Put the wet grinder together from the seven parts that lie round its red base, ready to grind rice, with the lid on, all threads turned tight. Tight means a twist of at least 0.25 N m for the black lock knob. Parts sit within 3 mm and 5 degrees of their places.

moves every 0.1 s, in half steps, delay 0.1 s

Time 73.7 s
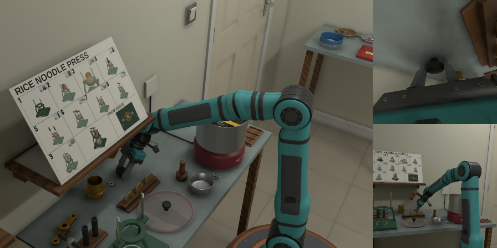C535 R455795583457587475550500413040

hold
hold
R507486504
R516474509
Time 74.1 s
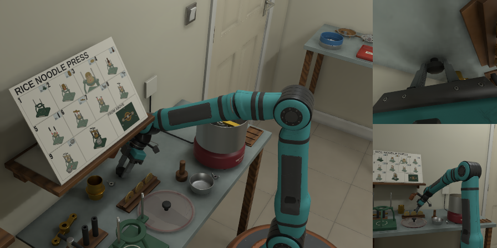C535 R455795583456586475550500413040

R537454519500496500500
R562442533501490503500
R586440550501482503500
R605442566501476503500
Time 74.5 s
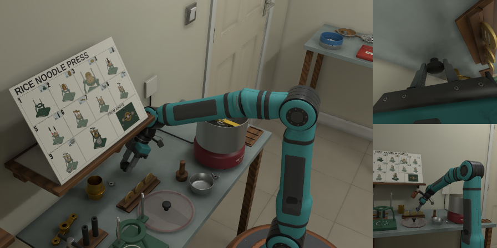C535 R459790585456586474552500414040

R614442575502472501500
R613438580500468500500
R609424574500468497500
R602410568499466494500
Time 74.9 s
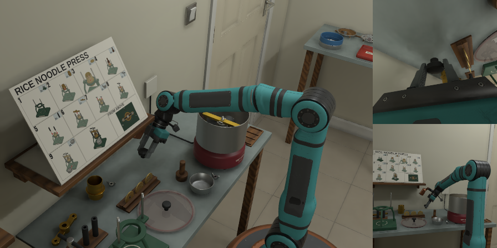C535 R478779597459585467565502424040

R598396555501468493500
R595388545503468494500
R598384537503470494500
R601384532502470496500
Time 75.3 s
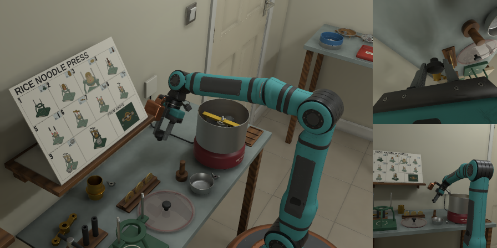C535 R493764606468586461577500436040

R605386529500472497500
R609388527500472497500
R616394526502472499500
R619402525500472500500
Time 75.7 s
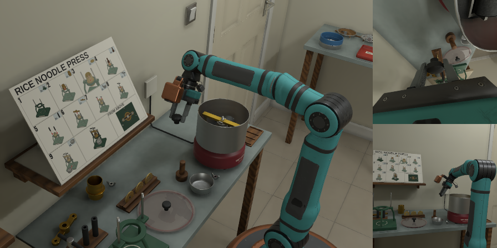C535 R509746611475587458586500449040

R628416526500474500500
R636432528499474498500
R643450530499474498500
R644466531499474498500
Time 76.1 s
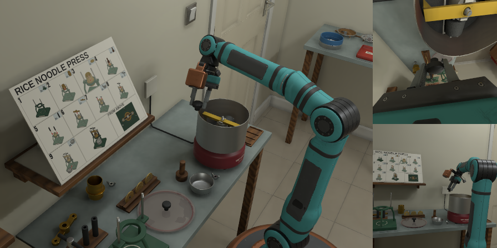C535 R529734616480587454592501462040

R633488527499476498500
R612510524499480498500
R578528515
R548538509501492498500
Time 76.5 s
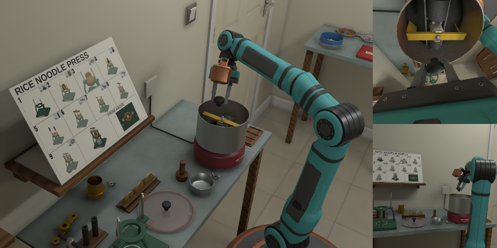C535 R549732620486586452596501473040

R524532504
hold
hold
hold
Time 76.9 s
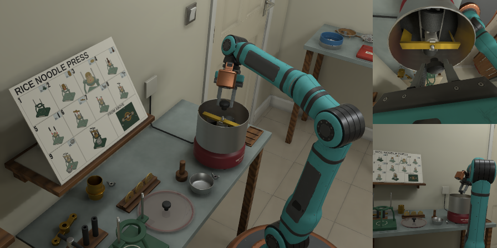C535 R553737621488587452597500476040

hold
R501512498498500500500
R500526498
R500540498
R500544498
